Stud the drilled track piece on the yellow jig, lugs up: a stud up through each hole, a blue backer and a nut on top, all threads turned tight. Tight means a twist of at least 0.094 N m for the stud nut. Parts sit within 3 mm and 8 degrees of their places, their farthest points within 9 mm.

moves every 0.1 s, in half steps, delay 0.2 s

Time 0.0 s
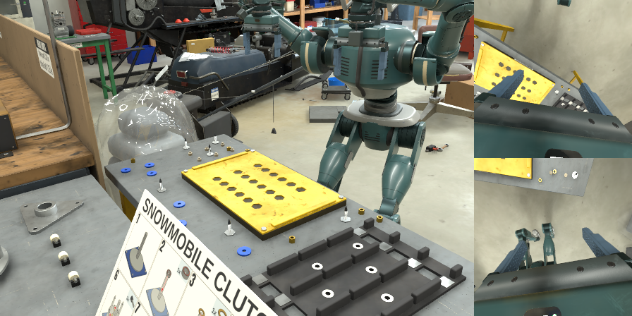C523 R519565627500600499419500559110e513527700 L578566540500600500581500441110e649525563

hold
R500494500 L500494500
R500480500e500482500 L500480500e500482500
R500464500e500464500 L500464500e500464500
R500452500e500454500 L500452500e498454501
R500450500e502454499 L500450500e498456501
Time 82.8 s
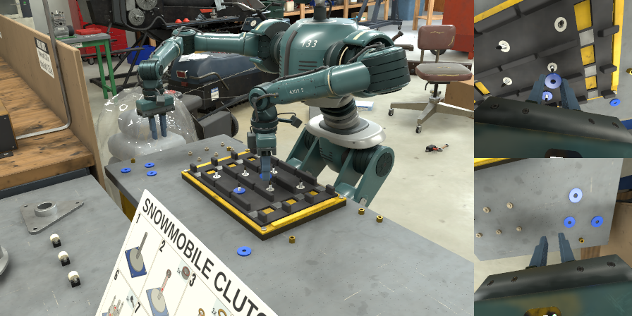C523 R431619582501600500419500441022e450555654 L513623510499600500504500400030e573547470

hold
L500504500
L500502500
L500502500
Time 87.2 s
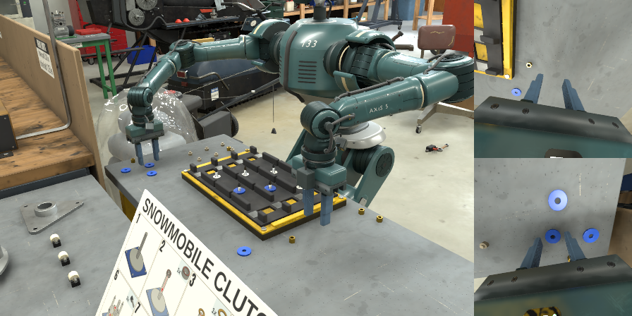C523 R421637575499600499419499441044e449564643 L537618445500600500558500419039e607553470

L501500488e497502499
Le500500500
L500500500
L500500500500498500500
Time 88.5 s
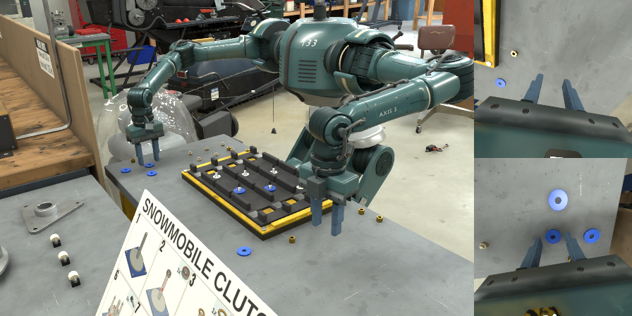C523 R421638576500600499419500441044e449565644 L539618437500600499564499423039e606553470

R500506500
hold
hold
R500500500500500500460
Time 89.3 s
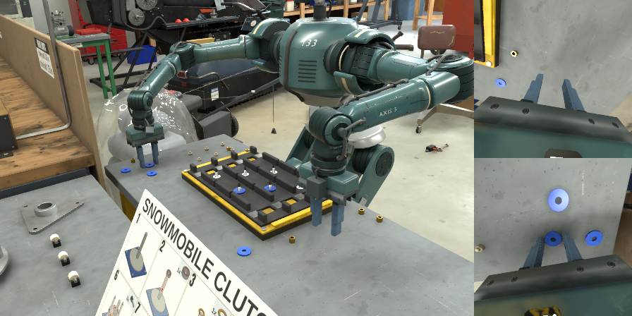C523 R421640576500600499419500441033e449566643 L539618437500600499564499423039e606553470

hold
R504492498
R509482496501496502500
R527458487501490502500
R545440478500484500500
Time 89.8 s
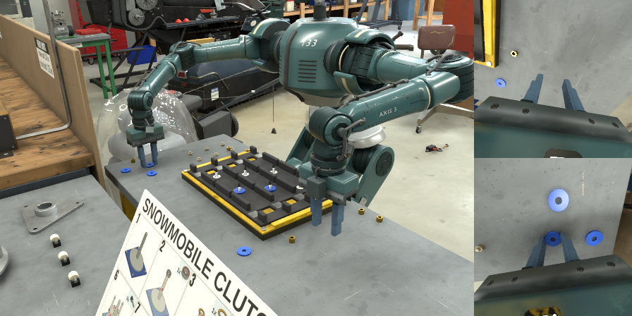C523 R421640576500600499419500441031e449566643 L539618437500600499564499423039e606553470

R565432468500478500500e499462494 Le500502500
R579438461500474500500e500464487
R586458458502470499500e501474475
R588480457501470497500 Le500498500
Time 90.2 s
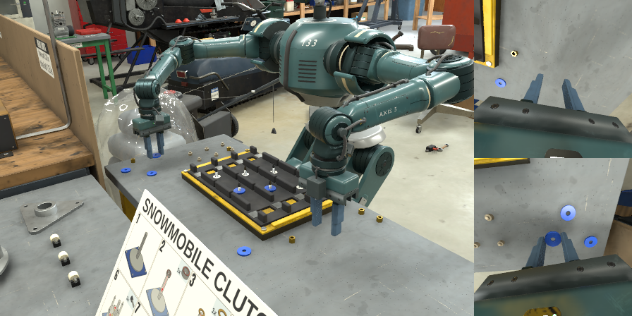C523 R430629571499600499426499432031e449560643 L539618437500600499564499423039e606553470

R587494455499470498500
R585498456500470500500
R586502458500470500500
R586500458500470500500
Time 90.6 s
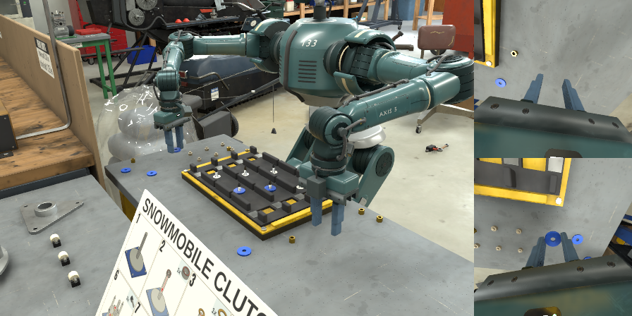C523 R448623562500600499443499418031e449556637 L539618437500600499564499423039e606553470

R586500458500470500500
R585500456500470500500
R585500456499470498500e517500438
R585500456499470498500e520498437
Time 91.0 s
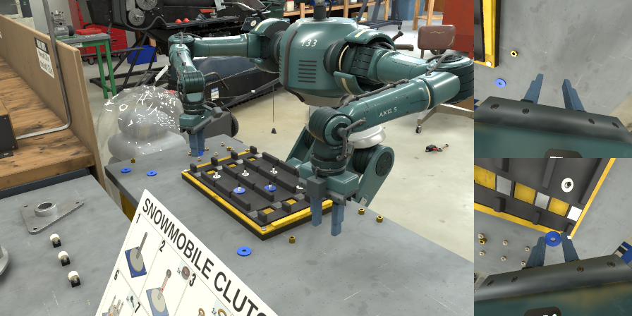C523 R464623554499600499460499408031e450557626 L539618437500600499564499423039e606553470

R586500458500472500500e524500435
R584500459500472500500e529498432
R575500461500474500500
R562500468500478500500
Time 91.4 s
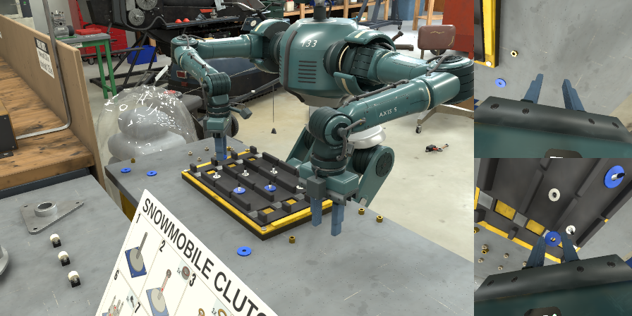C523 R485623544499600500483499401031e455557612 L539618437500600499564499423039e606553470

R543500479499486498500
R523502489499492498500
R507504496
R502506499
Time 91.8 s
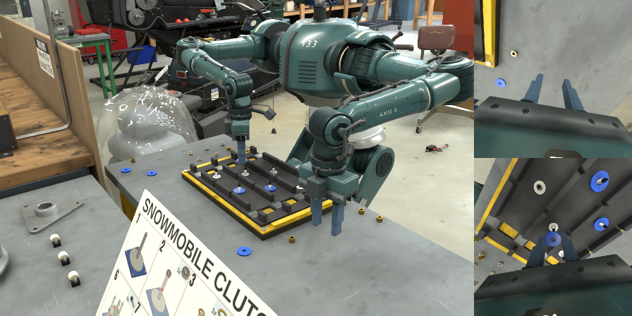C523 R497623538499600500498500400031e460557601 L539618437500600499564499423039e606554470

R500506500
R500504500
hold
hold
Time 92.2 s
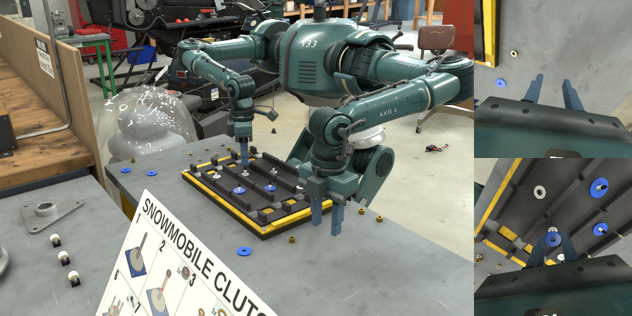C523 R499624537500600499500499400031e461558600 L539618437500600499564499423039e606554470

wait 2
R500502500
R498504501
R499508503
R501514502
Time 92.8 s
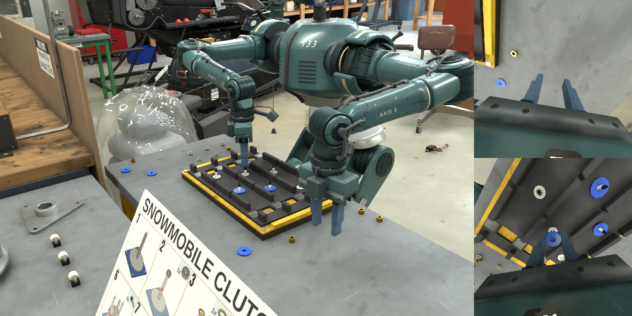C523 R499625537500600499500499400031e461558600 L539618437500600499564499423039e606554470

R502522499
R502526499
R500526500
R498524501
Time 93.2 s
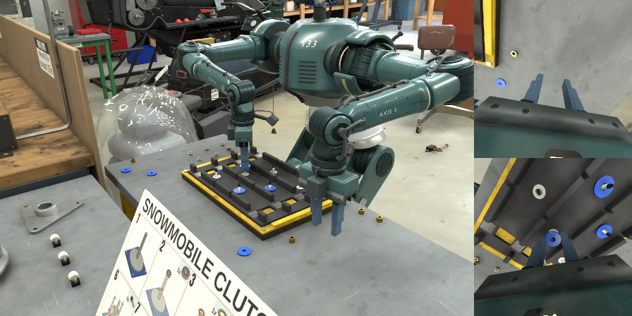C523 R499628537500600499500499400031e461560600 L539618437500600499564499423039e606554470

R500520500
R500512500
R500506500
hold
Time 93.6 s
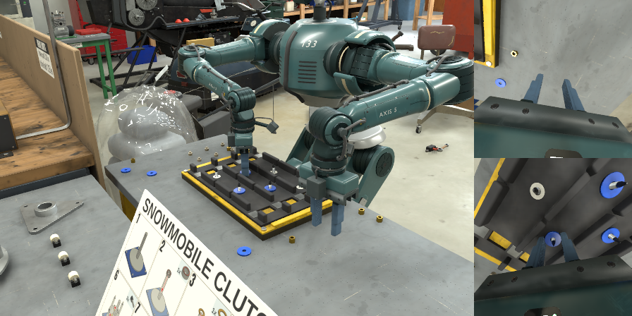C523 R499633537500600499500499400031e461562600 L539618437500600499564499423039e606554470

R500502500
hold
hold
R500502500501500502510
R500502500501500502509
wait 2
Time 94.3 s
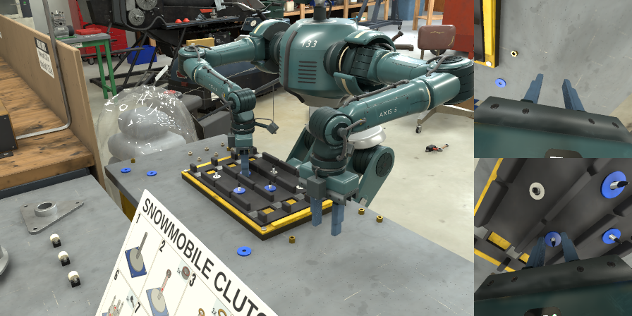C523 R499633537500600500500500400031e461563600 L539618437500600499564499423039e606554470

hold
hold
R500486500499498498500
R500472500
R494456501
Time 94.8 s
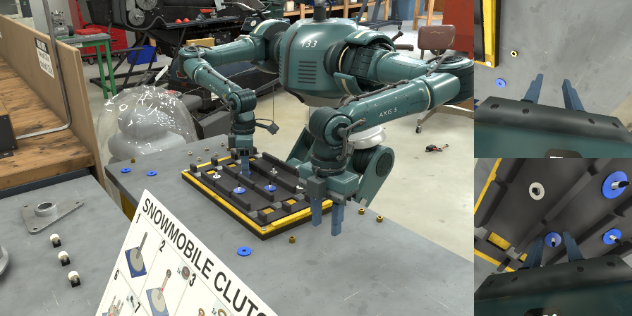C523 R499633537499600500500500400040e461563600 L539618437500600499564499423039e606554470

R483452506
R457466512e485476528
R430486521502498499505e477486544 Le500496500
R407498528e472496556
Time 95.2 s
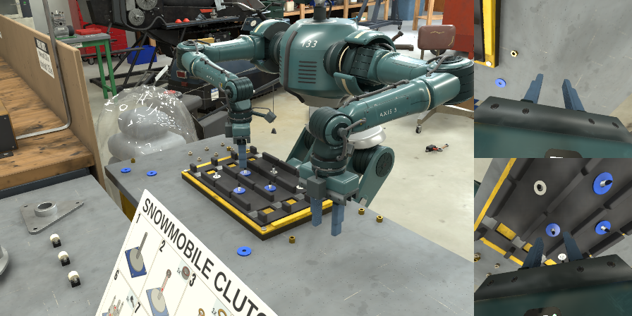C523 R498626537500600499501499400040e460559602 L539618437500600499564499423039e606554470

R396500533500496500500e471502563
R391502533e475500563
R391502533500496500500 Le500500500
R391502533500496500500
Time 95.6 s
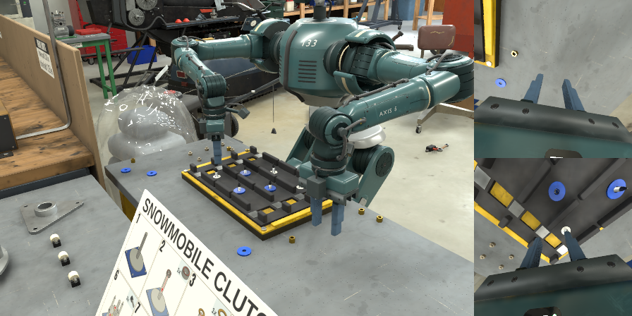C523 R477624544500600499503499400045e454557613 L539618437500600499564499423039e606553470

R391498533500496500500
R392504535500496500500
R393502532501496502500
R393506532501496502500
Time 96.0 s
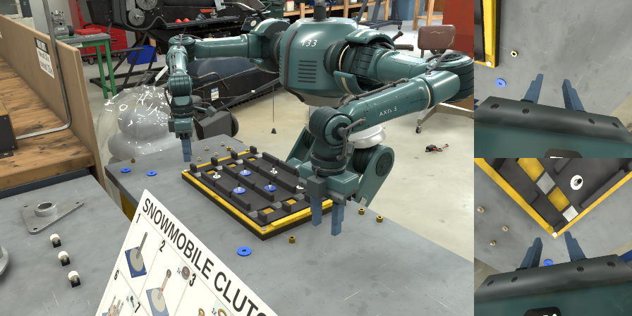C523 R454624551501600499506499400045e451557624 L539618437500600499564499423039e606553470

R399514529
R417538525500498500500
R439556516
R467558510
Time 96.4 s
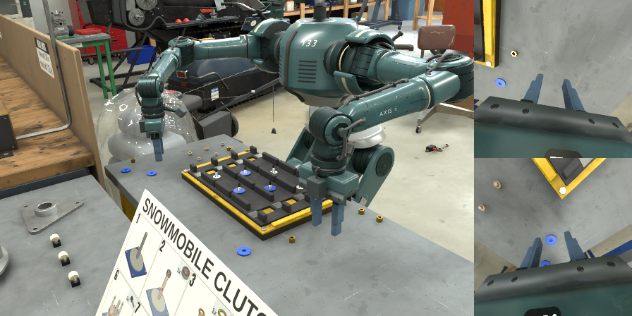C523 R432626557501600500508500400045e450560630 L539618437500600499564499423039e606553470

R488546503
R498528501
R500512500
R499502498
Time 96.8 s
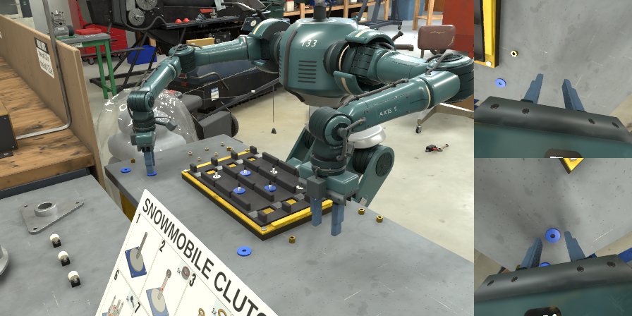C523 R426637559501600500509500400045e450566629 L539618437500600499564499423039e606553470

hold
hold
R500500500
hold
R500500500500498500500
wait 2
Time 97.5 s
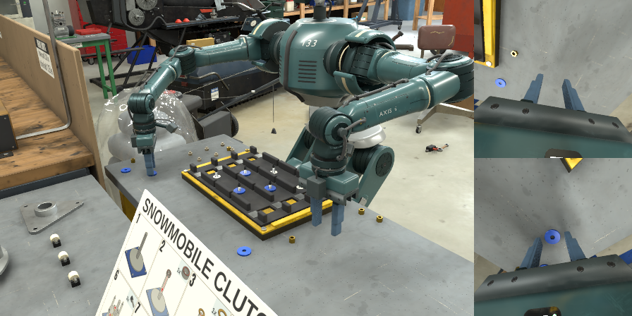C523 R426638559501600500509500400045e450567629 L539618437500600499564499423039e606553470

R500502500
R501504502498500501500e498494501
R501508502
R499510503
R500512500
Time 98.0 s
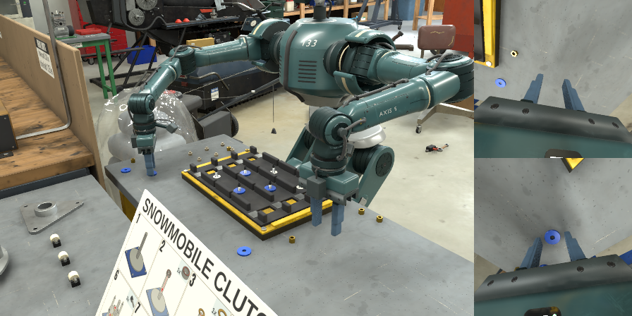C523 R426639559500600499510499400045e450567629 L539618437500600499564499423039e606553470

R500508500
hold
hold
R500500500501500502460
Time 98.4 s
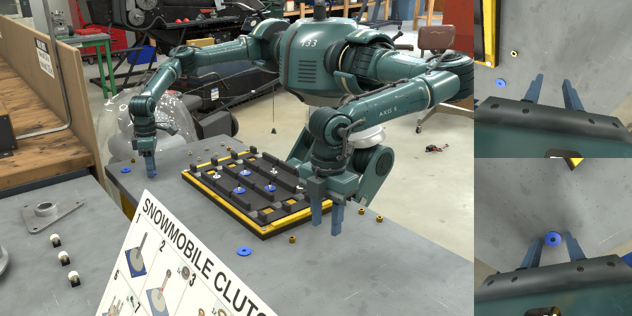C523 R426640559500600499510499400045e450567629 L539618437500600499564499423039e606553470

R500500500500500500460
R500500500500500500460
R500500500500500500467
hold
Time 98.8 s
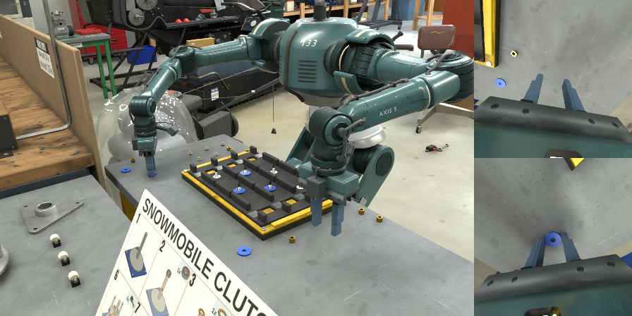C523 R426641559500600499510499400032e450567629 L539618437500600499564499423039e606553470

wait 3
R504492500
R513478498
R534454492
R557434485502500499500
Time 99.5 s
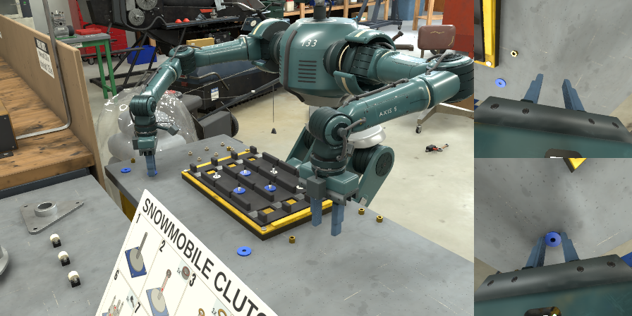C523 R427639559500600499510499400031e450567629 L539618437500600499564499423039e606553470

R580430481
R592440479e502462495
R599464479
R600484478
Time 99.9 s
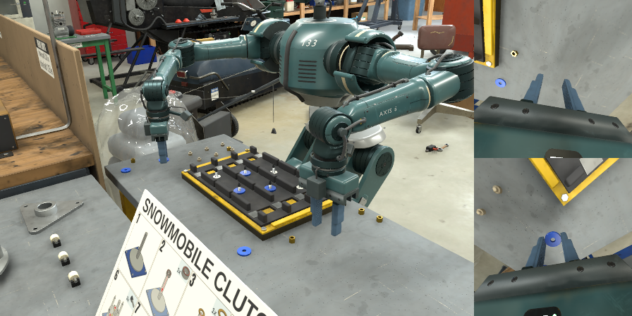C523 R440627556500600500510500400031e450561630 L539618437500600499564499423039e606553470

R601496475
R600498476
R600500478
R600500478e512496456
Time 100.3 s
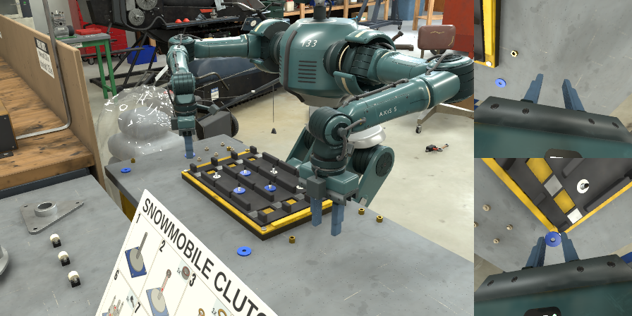C523 R461623551500600500510500400031e450558626 L539618437500600499564499423039e606553470

R600500476e515492453
R600500476e521494443
R600500478
R600500478
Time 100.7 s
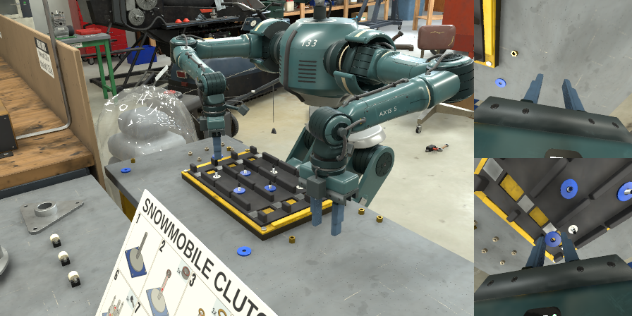C523 R482623547500600500510500400031e453557617 L539618437500600499564499423039e606553470

R600498476
R598500477
R594500479
R584500481
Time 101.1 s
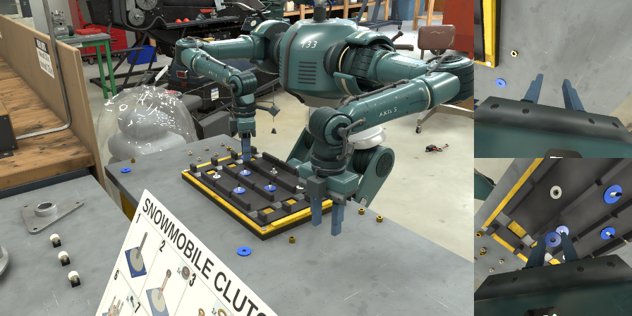C523 R503623542500600500510500400031e459557604 L539618437500600499564499423039e606554470

R562500485
R536500491e518494478
R516504497
R504506498
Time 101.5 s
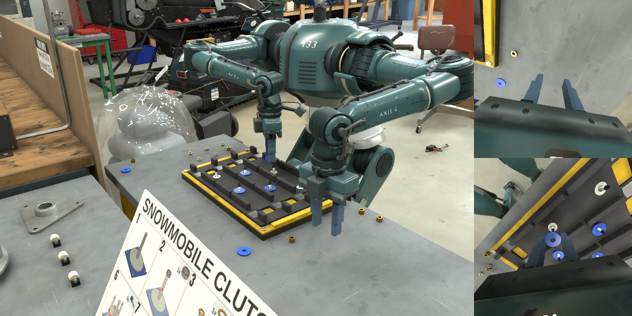C523 R519623538500600500510500400031e467558592 L539618437500600499564499423039e606554470

R500508500
hold
hold
hold
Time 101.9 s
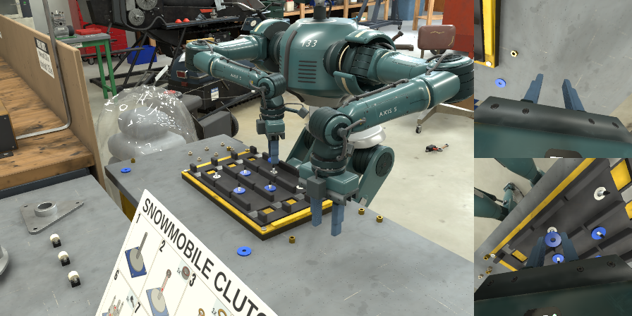C523 R520624538500600500510500400031e468558591 L539618437500600499564499423039e606553470

hold
R500500500498500501500
R500502500
R501504502
R501508502
R501516502
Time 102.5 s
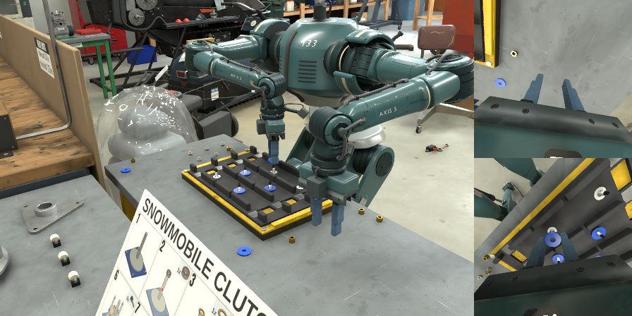C523 R520625538500600499510499400031e468558591 L539618437500600499564499423039e606553470

R501524502
R500526500
R500526500
R500524500
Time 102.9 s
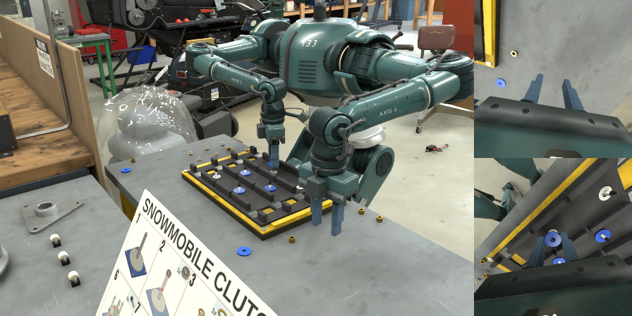C523 R520628538500600499510499400031e468559591 L539618437500600499564499423039e606553470

R500522500
R500514500
R500506500
R500502500
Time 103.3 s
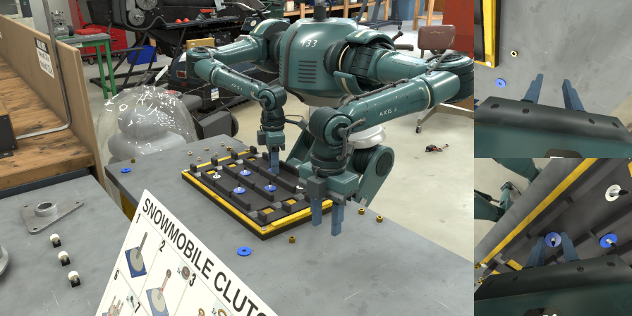C523 R520633538500600499510499400031e468562590 L539618437500600499564499423039e606553470

hold
hold
R500502500500500500510
R500502500500500500508
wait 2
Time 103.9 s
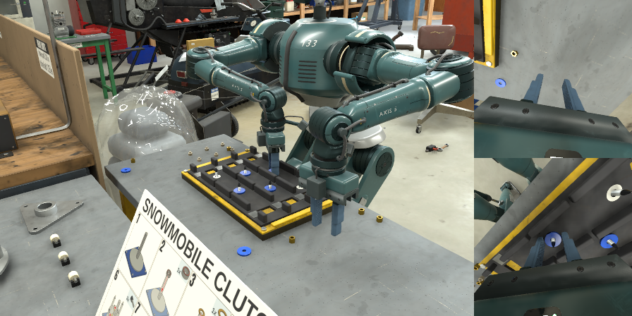C523 R520634538500600499510499400039e468563590 L539618437500600499564499423039e606553470

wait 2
R500488500
R500474500
R494458501502504499500
R484450503502510499500
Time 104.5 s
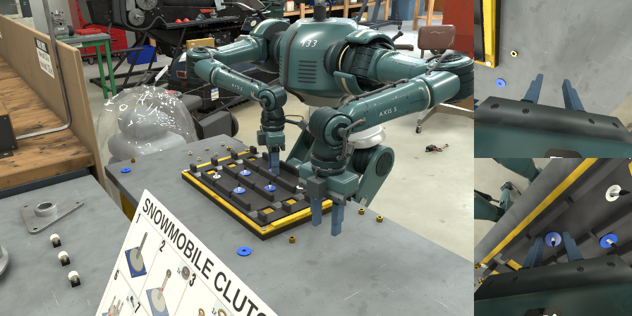C523 R520632538500600499510499400039e468562590 L539618437500600499564499423039e606553470

R461464510500522500500
R433484517500536500505
R411496523500550500500e458488560
R400500527500558500500
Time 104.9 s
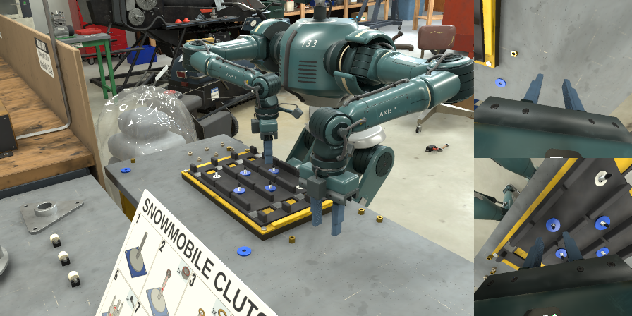C523 R514624540500600500498500400039e465558594 L539618437500600499564499423039e606553470

R393500528500560500500
R391502528500560500500
R393502528500560500500
R393502528501560502500
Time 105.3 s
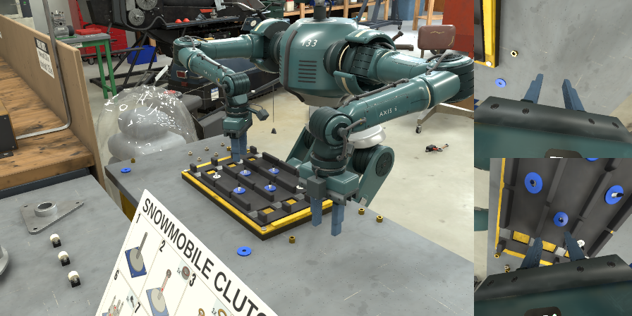C523 R496624545500600499463500407044e457557608 L539618437500600499564499423039e606553470

R393500528503558501500e484492554
R392500526502560499500 Le500500500
R392498526500560500500
R393500528499560503500
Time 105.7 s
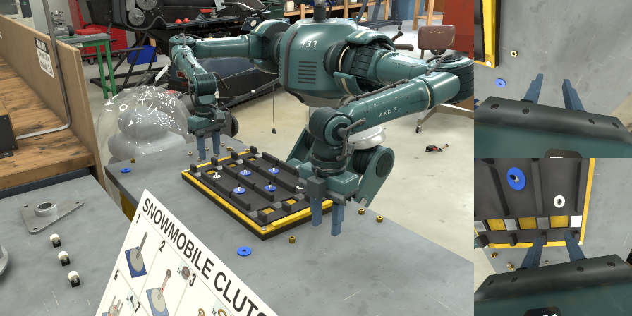C523 R473624551500600500427500432044e451557621 L539618437500600499564499423039e606554470

R393504528501560502500
R392500526500560500500 L500500500
R395500527500558500500
R393500528500558500500
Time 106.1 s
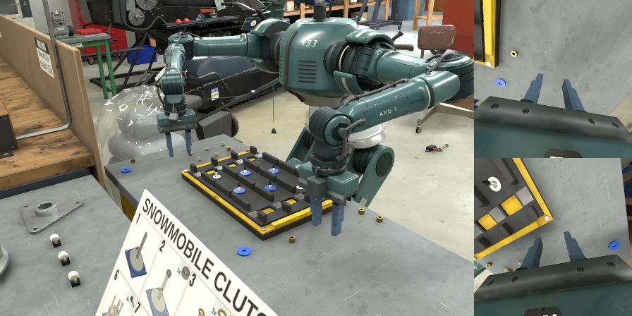C523 R447624557500600500403500476044e450556630 L539618437500600499564499423039e606553470

R393500528501560502500
R393502528501560502500
R395508527501558502500
R400518524500556500500
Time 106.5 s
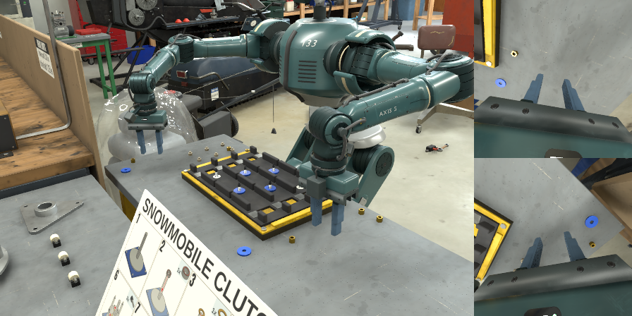C523 R425624563500600500402500519044e449558633 L539618437500600499564499423039e606553470

R422540518500544500500
R446558513501530502500
R471558505499516503500e505528478
R489542501499506503500e503516488
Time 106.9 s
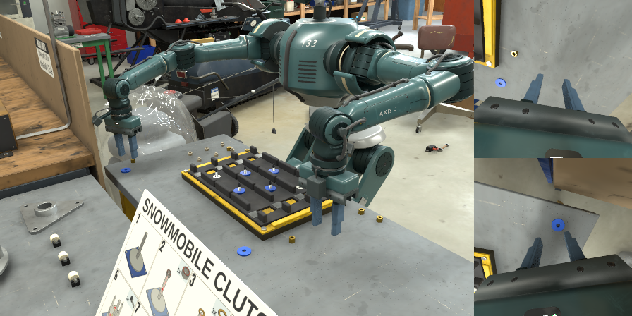C523 R406630568501600500415501553044e450563628 L539618437500600499564499423039e606553470

R497524499
hold
R502504499
hold
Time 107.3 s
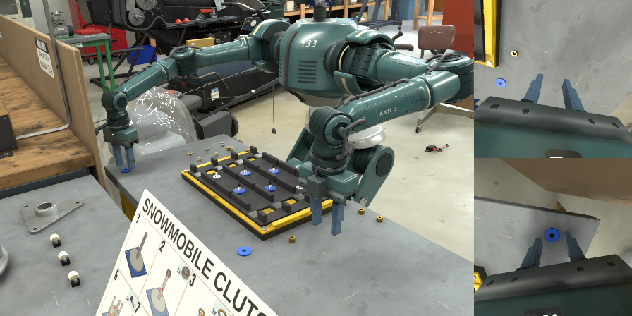C523 R404637568500600500418500557044e451567625 L539618437500600499564499423039e606553470

R500500500
hold
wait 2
R499502498
R498504496
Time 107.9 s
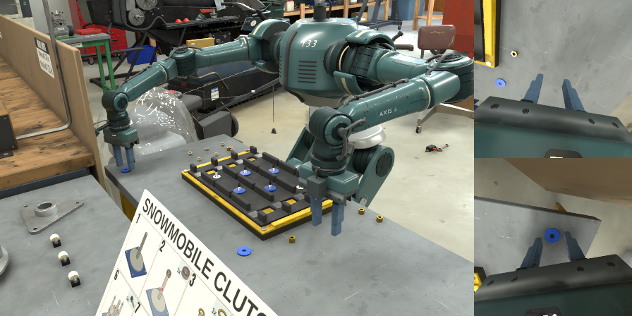C523 R404638568500600500418500557044e451567625 L539618437500600499564499423039e606553470

R498508496
R499512498
R499512498
R500508500
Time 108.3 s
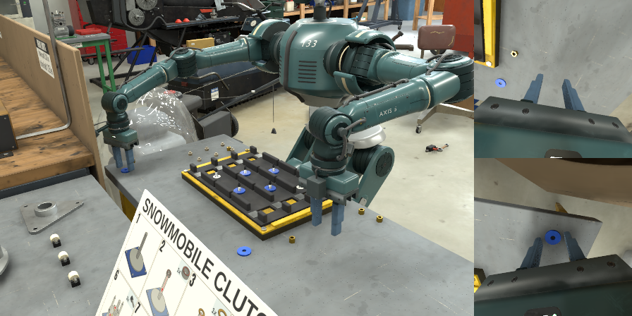C523 R403639568500600500418500557044e451568624 L539618437500600499564499423039e606553470

R500502500
hold
R500500500500500500460
R500500500500500500460
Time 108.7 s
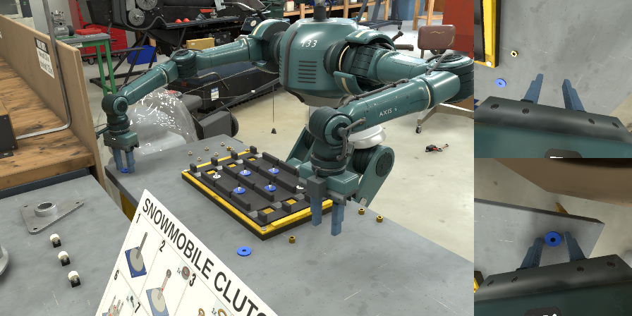C523 R403640568500600500418500557044e451569623 L539618437500600499564499423039e606553470

R500500500500500500461
hold
hold
hold
